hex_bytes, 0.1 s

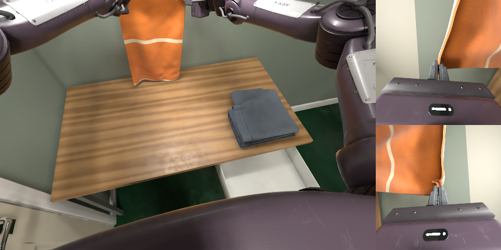R -18 315 763, -62 24 75, -6 -96 26, 3. L -232 274 713, -22 27 94, 6 96 -26, 3. Base. Head -14 57. Camera 1574, 0 84 54, 100 0 0

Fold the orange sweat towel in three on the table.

8097A77F480B80B80CFA180285D7EC800800800FB8800800800800800
